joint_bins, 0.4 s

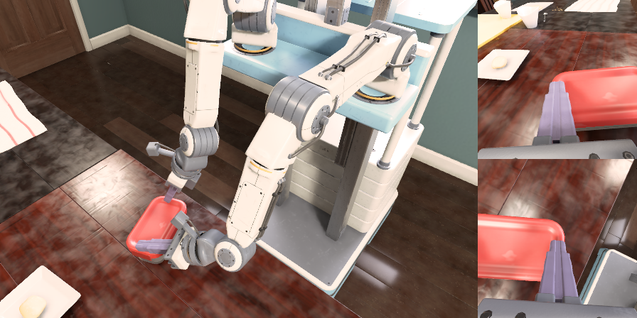R joints -24 57 101 130 -34 137, 716 -108 81, 15 -40 -90, -93 -36 0, 0. L joints -3 81 72 101 58 28, 851 -46 80, 34 -85 -40, -93 -37 -1, 0. Torso joints 765. Camera 1041 406 766, -55 -47 -69, -64 77 -1

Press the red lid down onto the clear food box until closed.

127 111 136 137 122 118 0 128 110 146 128 128 128 0 128
